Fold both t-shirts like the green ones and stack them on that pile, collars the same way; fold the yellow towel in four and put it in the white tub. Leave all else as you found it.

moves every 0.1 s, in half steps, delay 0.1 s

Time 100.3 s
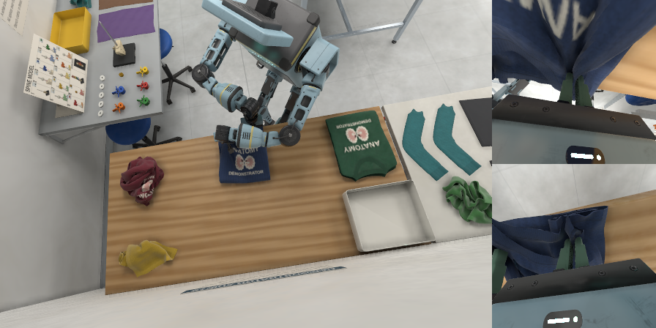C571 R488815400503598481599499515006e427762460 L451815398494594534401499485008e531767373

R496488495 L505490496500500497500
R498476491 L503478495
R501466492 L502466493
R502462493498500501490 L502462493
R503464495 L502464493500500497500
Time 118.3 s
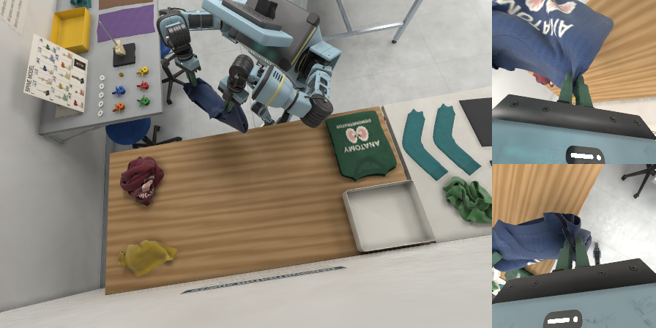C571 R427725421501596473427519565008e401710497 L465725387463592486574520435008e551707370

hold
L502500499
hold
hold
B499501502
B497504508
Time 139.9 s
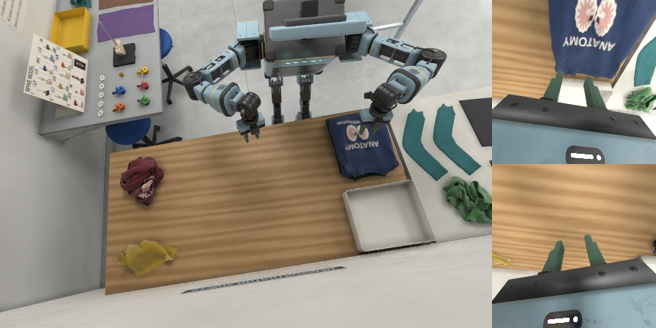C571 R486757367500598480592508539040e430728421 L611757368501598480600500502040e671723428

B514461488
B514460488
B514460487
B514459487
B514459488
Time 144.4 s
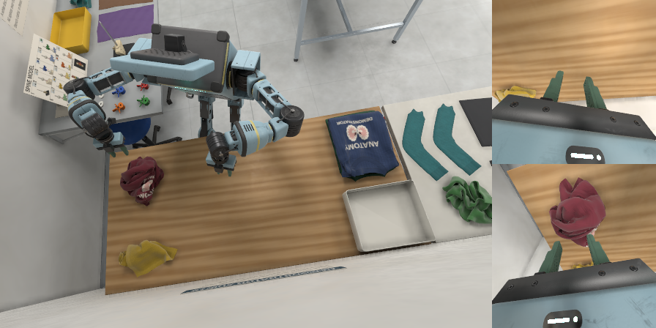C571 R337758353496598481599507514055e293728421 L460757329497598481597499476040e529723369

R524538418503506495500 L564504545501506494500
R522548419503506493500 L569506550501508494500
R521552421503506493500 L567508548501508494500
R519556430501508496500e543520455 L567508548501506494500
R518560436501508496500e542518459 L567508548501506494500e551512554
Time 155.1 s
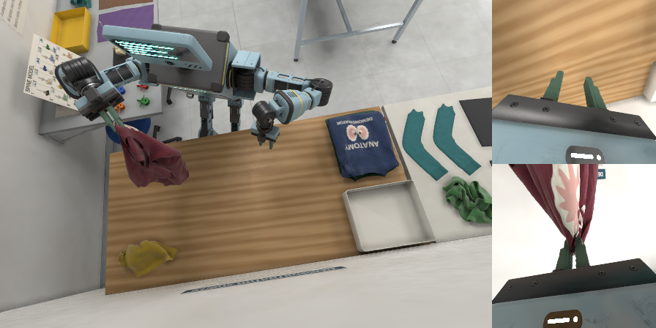C571 R404647327560517422580500560007e333696403 L505762361503598481590489458040e564736410

hold
hold
hold
hold
hold
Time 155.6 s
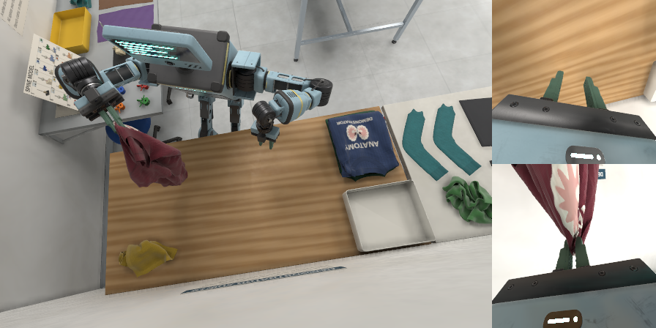C571 R404647327560517422580500560007e333696403 L505762361503598481590489458040e564736410

hold
hold
hold
hold
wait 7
L500500500498500500530
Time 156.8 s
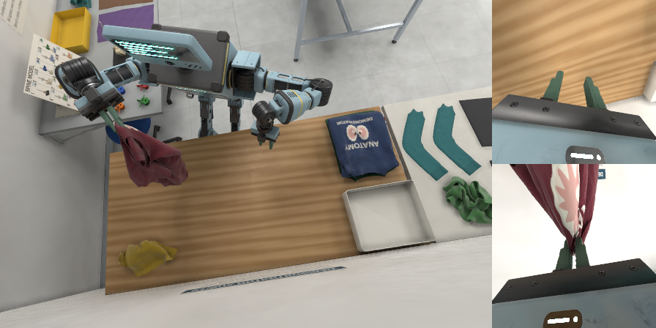C571 R404647327560517422580500560007e333696403 L505762361503598481590489458040e564736410

L496504499495504505500
L489506498490510511500
L483510498485516516500
L477512497482520519500
L475514498482522521500
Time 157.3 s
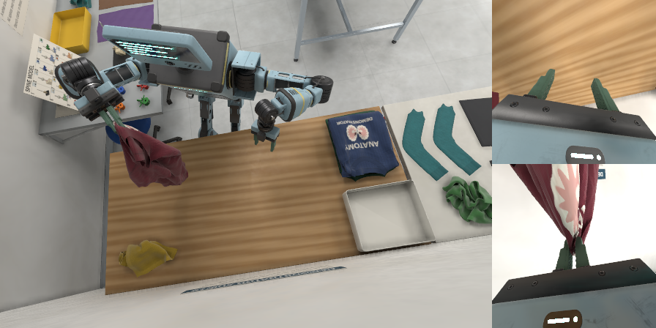C571 R404647327560517422580500561007e333696403 L502764360492596472587493451070e565738415

L473514498480524521500
L473514498480524521500
L473514498481522523500
L471514499481522523500
L471512499480522521500
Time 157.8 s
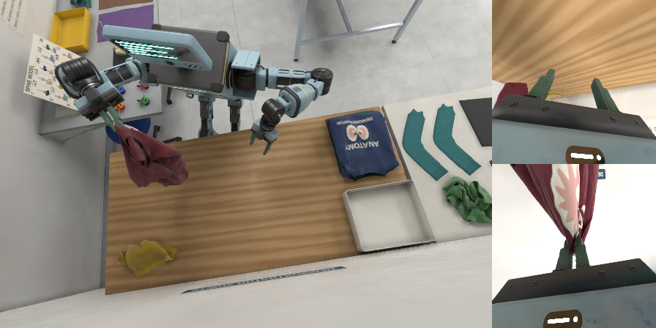C571 R404647327560517422580500561007e333696403 L494768359466585460575499434070e568743429

L469512499483522523500e501522541
L469512499483520524500e501524539
L469512497482520527500e498520535
L468512495484518526500e497516523
R500498500 L467510489484518526500
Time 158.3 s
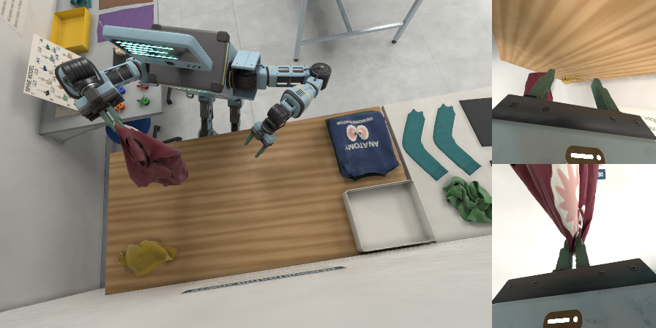C571 R404647327560517422580500561007e333696403 L486771359440567456560502420070e568749439

L466510487484518528500
L466510487484518528500
L464510486484518526500
L463510484482518527500
L465512483484516526500
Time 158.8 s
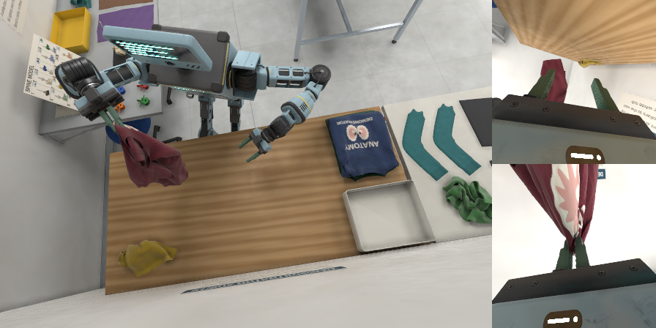C571 R404647327560517422580500560007e333696403 L476774355419542460545503411070e568751439

L472510486486514520500
L481506490491510512500
L491502496496504507500
hold
hold
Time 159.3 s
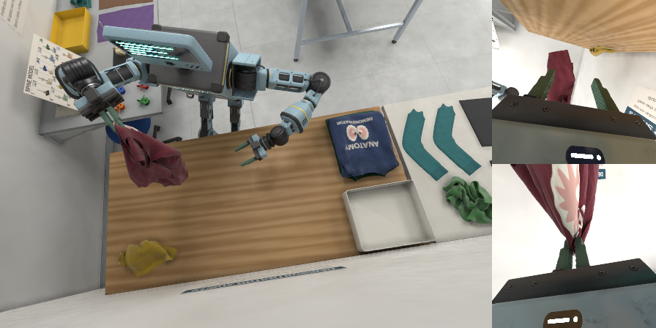C571 R404647327560517422580500560007e333696403 L471776352411527464537500407070e567755433

hold
R500514500 L491502498501502496472
R500532500 L483506496504504489500e503466469
R498548499502498501500 L470508493506506482500e500452447
R496558499505498503500 L461510491507506478500e494452431
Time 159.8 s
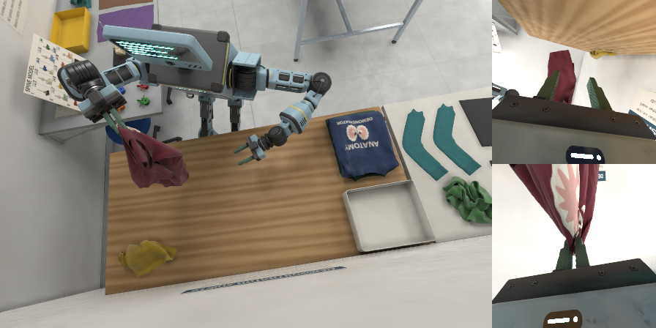C571 R404652327560518422580500560007e331698402 L468777352412532467535500406046e567752429

R496564499505498503500 L454512488507508476500
R494562499505500503500 L454510486509508475500
R487560499505500505500 L451508483508510473500
R479560497505500505500e466528506 L448510481508510472500
R472556496505498503500 L448510481508510472500
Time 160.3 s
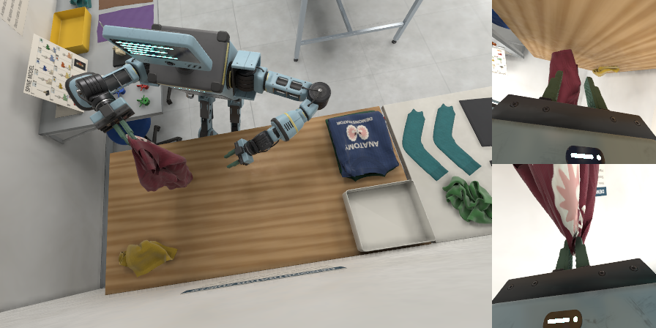C571 R402669327559523423580500561007e323707401 L456780348419555477527500404042e563741408

R466550496505500503500 L453508482506510472500e450454417
R462544494505502503500 L460510485505508476500e449454430
R455540494503502503500 L464510486505506478500e451460439
R451538493503502503500 L467510489506506480500
R445530492502504501500 L467508489504506481500
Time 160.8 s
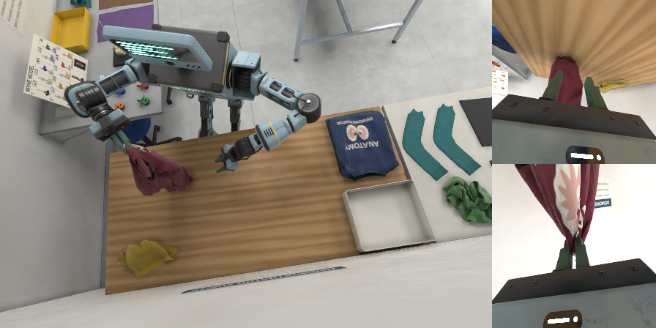C571 R391682325557528423580500560007e314715404 L444782344433573487519500402042e550730387

R442532491505504503500 L469510489504506481500
R442530491505504503500 L469510489504504481500
R444530490505504503500 L467514489503502479500
R447530492505504503500 L465516490501502479500
R445528492505506503500 L463518490503500479500
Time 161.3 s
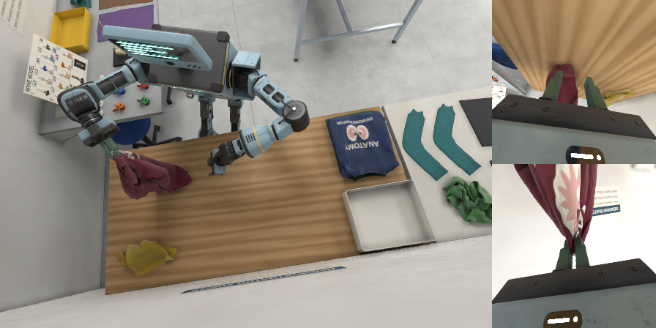C571 R376690323553532422583500556007e306721408 L435786341448585492515500401042e535722374

R445526492503506503500e474514522 L465518490503500479500
R457520493502504501500e480510519 L472516492502500483500
R470514495502502501500 L481512496502500489500
R487508497 L492506500
hold
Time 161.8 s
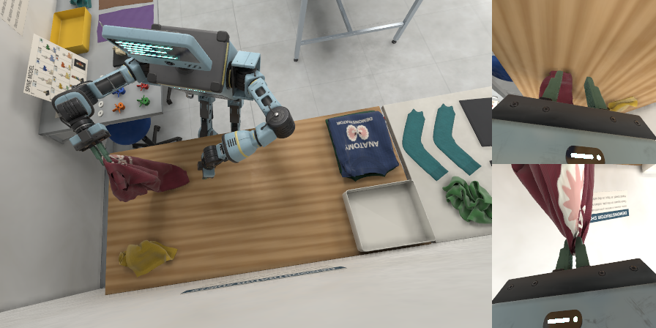C571 R364696321550536421585500553007e301724412 L427790339461592494515500401042e519718366

L500500500
hold
hold
E500502
E500519
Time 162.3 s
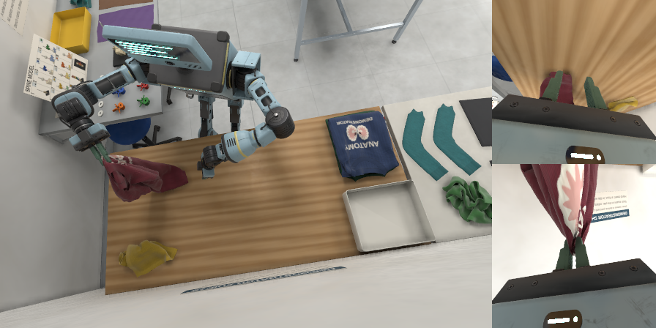C571 R364696321550536421585500553007e301724412 L427790339461592494515500401042e519718365

E500545
E500569
E500575
E500557
hold
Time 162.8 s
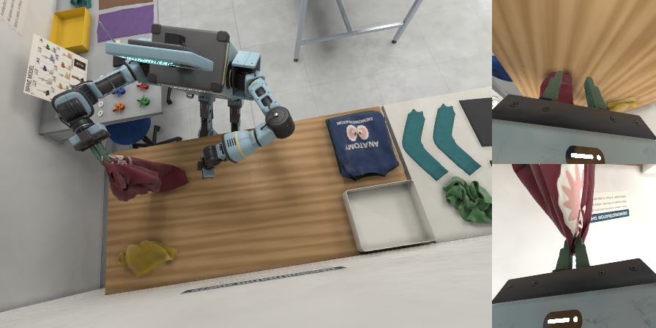C571 R364696321550536421585500553007e301724412 L427790339461592494515500401042e519718365

hold
hold
hold
hold
hold
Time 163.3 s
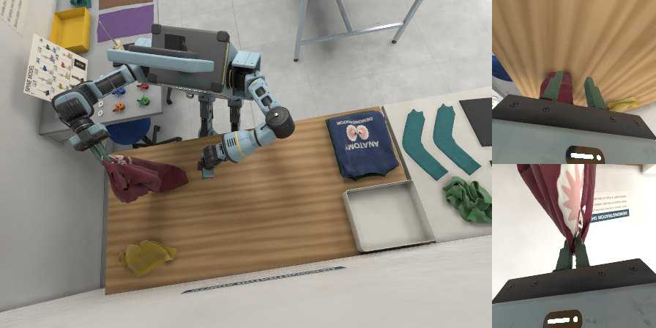C571 R364696321550536421585500553007e301724412 L427790339461592494515500401042e519718365

hold
hold
hold
hold
hold
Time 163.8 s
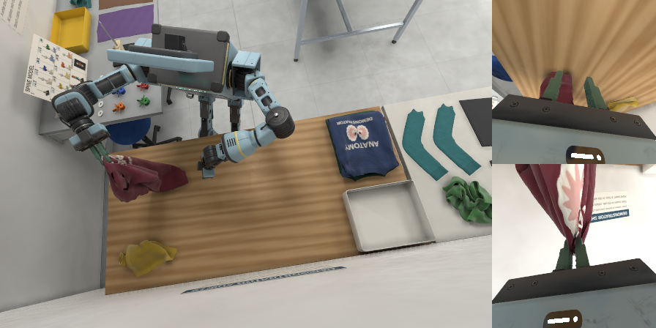C571 R364696321550536421585500553007e301724412 L427790339461592494515500401042e519718365

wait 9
L477504499500500498500
L452510497501500496500e444490480
L429522496501500494500
L419532496501498494500
L421542496501500494500
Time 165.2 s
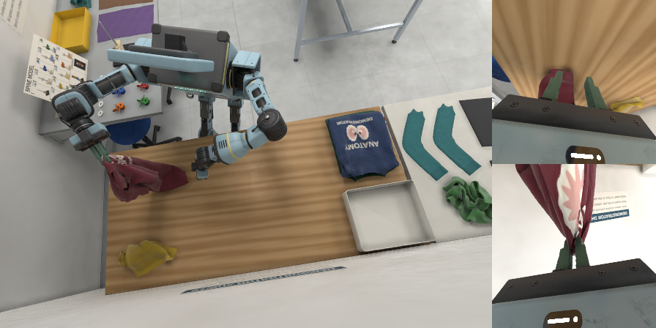C571 R364696321549536421585500553007e301724412 L418792338464593494515500401042e508717362

L429548494501500494500e413524479
L437556494501500494500e421526486
L448560496501500494500e425532489
L464552496501500496500e447528492
L479538497
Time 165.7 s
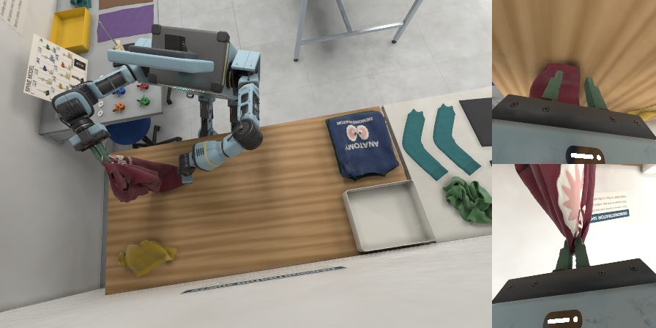C571 R364696321550536421585500553007e301725412 L400806337470595496515500401042e485724356

L491522498500498498500
hold
hold
hold
L500500500
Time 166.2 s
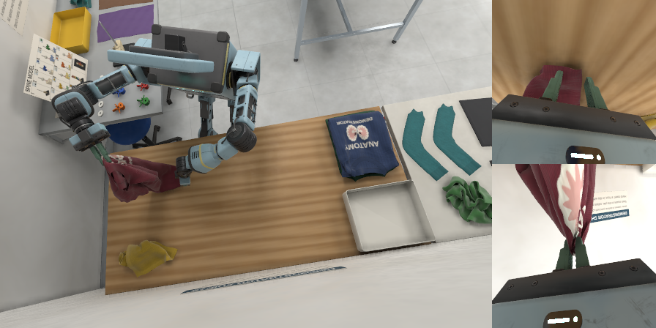C571 R364696321550536421585500553007e301725412 L397812336471596495516500401042e480727356

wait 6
L496510499
L489528498500502502500
L490530500
L494518501
L498506500
